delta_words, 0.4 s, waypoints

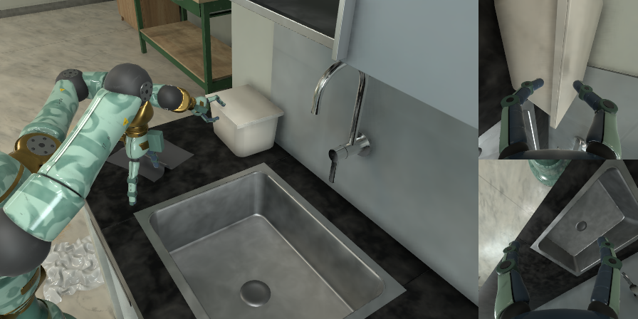R -158 445 539, 0 100 0, 22 0 97, 83, tips 0 -50 96, 0 49 97. L -57 613 1057, 73 50 46, 43 -86 27, 32, tips 0 22 96, 0 -21 97. Camera 912, 0 60 80, 100 0 0

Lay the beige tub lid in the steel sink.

R right 0 tipaway 0 L right 9 away 6 tipaway 0 open 2t500501500i500499500
